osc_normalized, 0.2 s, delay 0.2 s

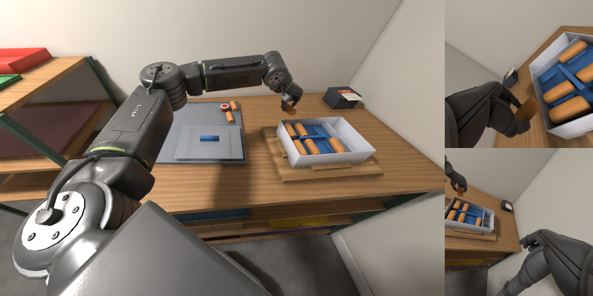R 399 -317 389, 0 0 -100, 100 0 0, 81, tips 13 -10 103, 18 89 104, 3 90 105, -11 90 102, -24 88 86. L 672 98 147, 22 1 -98, -79 59 -17, 13, tips 13 -22 104, 12 -57 106, 6 -38 53, -9 -36 47, -18 -35 42. Base. Head 33 48. Camera 119 42 468, 56 36 -75, 54 -84 0

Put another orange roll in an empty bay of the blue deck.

[0.000, -0.002, 0.000, 0.000, 0.000, 0.000, -1.00, 0.000, 0.000, 0.000, 0.000, 0.000, 0.000, 0.000, 0.000, 0.000, 0.000, 0.000, 0.000, 0.000, 0.000, 0.000, 0.062, -0.273, -0.009, -0.016, -0.019, -0.111, 1.00, 0.000, 0.000, 0.000, 0.000, 0.000, 0.000, 0.000, 0.000, 0.000, 0.000, 0.000, 0.000, 0.000, 0.000, 0.000, 0.000, 0.000, 0.000, 0.000, 0.000]
